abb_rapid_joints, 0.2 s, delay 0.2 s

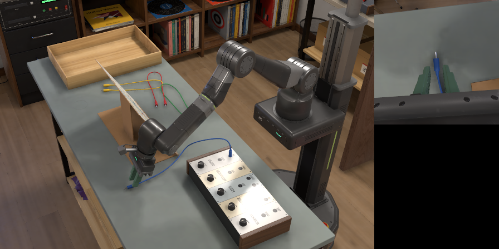R joints -10 66 50 -13 46 22, 816 37 894, 33 -10 -94, -8 -99 8, 22. Torso joints 492. Base. Camera 1241 1156 2118, -39 -67 -63, -87 50 0
MoveAbsJ [-10.4,65.7,50.3,-12.9,46.3,21.9], vmax, fine, tool0;
g_MoveTo 22.1;
Set_torso [492.2];
Set_base [0.0,0.0,0.0];

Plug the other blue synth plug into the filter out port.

MoveAbsJ [-10.1,68.1,48.4,-12.7,45.8,21.2], vmax, fine, tool0;
Set_base [0.1,0.2,0.0];
